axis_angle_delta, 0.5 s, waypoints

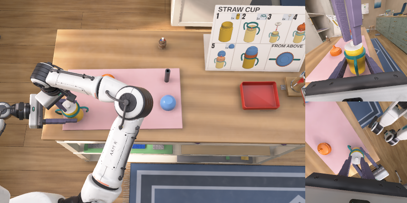R 451 -239 140, 0 0 -100, -41 91 0, 35. L 449 -240 58, -28 -90 -32, -96 29 0, 67. Camera -8 -388 1177, 31 -14 -94, -39 -92 0

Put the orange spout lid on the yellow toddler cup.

right position: 3.5 -7.4 2.3; rotation: 0.02 -0.01 -1.00 7.7; gripper: 9.0
left position: 0.0 0.0 0.0; rotation: 0.58 -0.28 0.76 0.7; gripper: 5.8
